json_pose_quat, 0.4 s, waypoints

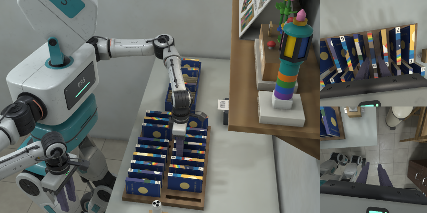R 270 -350 181, 0 0 -100, 0 -100 0, 32. L 505 86 95, 1 1 -100, 21 -98 0, 32. Base. Camera 841 -971 1191, -29 73 -62, 93 36 -1
{"right": {"position": [0.270, -0.350, 0.181], "rotation": [0.000, 1.000, -0.001, 0.000], "gripper": 0.032}, "left": {"position": [0.505, 0.086, 0.095], "rotation": [0.002, -0.994, -0.105, -0.003], "gripper": 0.032}, "base": [0.000, 0.000, 0.000]}

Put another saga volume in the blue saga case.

{"right": {"position": [0.269, -0.350, 0.181]}, "left": {"rotation": [-0.003, -0.995, -0.104, 0.000], "gripper": 0.000}}
